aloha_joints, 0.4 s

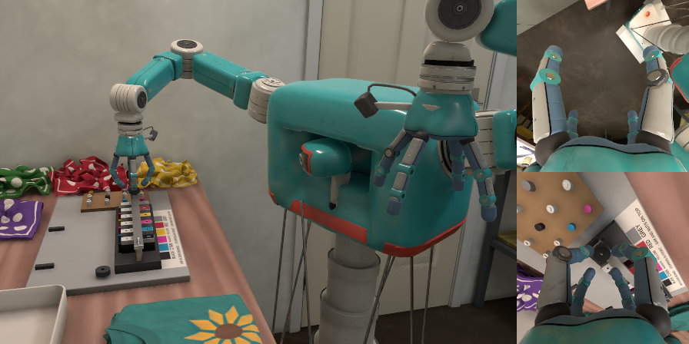R joints 90 102 -96 121 -81 73 145, 357 -439 107, 0 -1 -100, 35 94 -1, 38, tips 0 -26 123, 26 0 123, 0 25 123, -26 0 123. L joints 100 94 -61 124 -57 104 -32, 316 332 301, 1 1 -100, 0 -100 -1, 126, tips 0 73 123, 73 0 123, 0 -73 123, -73 0 123. Torso joints 379. Base. Camera 817 598 488, -62 -73 -30, -77 64 3
[1.750, 1.649, -1.071, 2.169, -0.991, 1.811, -0.564, 1.00, 0.000, 0.073, 0.123, 0.073, 0.000, 0.123, 0.000, -0.073, 0.123, -0.073, 0.000, 0.123, 1.578, 1.779, -1.672, 2.119, -1.412, 1.280, 2.536, 0.30, 0.000, -0.026, 0.123, 0.026, 0.000, 0.123, 0.000, 0.025, 0.123, -0.026, 0.000, 0.123, 0.379, 0.000, 0.000, 0.000]

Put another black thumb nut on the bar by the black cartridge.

[1.750, 1.649, -1.071, 2.169, -0.991, 1.811, -0.564, 1.00, 0.000, 0.073, 0.123, 0.073, 0.000, 0.123, 0.000, -0.073, 0.123, -0.073, 0.000, 0.123, 1.667, 1.539, -1.669, 2.037, -1.386, 1.309, 2.147, 0.31, 0.000, -0.026, 0.124, 0.026, 0.000, 0.123, 0.000, 0.026, 0.123, -0.026, 0.000, 0.124, 0.379, 0.000, 0.000, 0.000]
